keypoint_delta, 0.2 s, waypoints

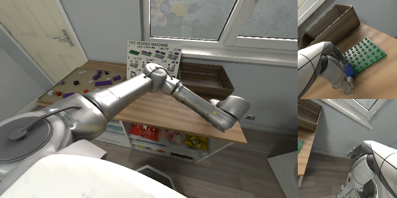R 593 286 105, 0 100 0, 63 0 78, 104, tips 9 -10 133, 25 112 135, 7 113 135, -11 113 131. L 376 516 333, 0 100 0, -28 0 -96, 24, tips 15 -23 122, 17 -79 124, 6 -47 80, -11 -43 71. Base. Head 24 48. Camera 533, 0 74 67, 100 0 0

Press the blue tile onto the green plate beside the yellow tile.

R500500500501501500501501500 L500500500502500505499500496t500500500i500501500m500501500r500500500 B500500500
